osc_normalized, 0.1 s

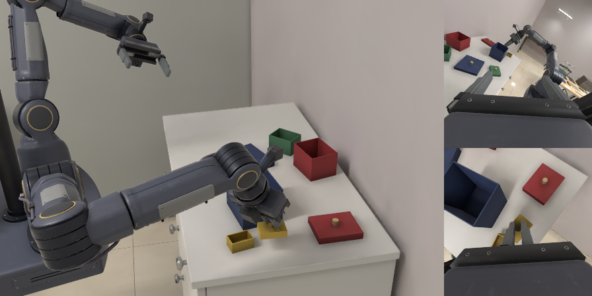R 475 -441 72, 46 26 -85, 49 -87 0, 12. L 380 131 239, -2 -97 -23, -91 -8 40, 110. Base. Camera 50 -1260 757, 32 82 -48, 92 -38 -4

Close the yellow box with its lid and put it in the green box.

[-0.051, 0.008, 0.014, 0.000, -0.001, 0.102, 1.00, 0.000, 0.000, 0.000, 0.000, 0.000, 0.000, -1.00, 0.000, 0.000, 0.000]
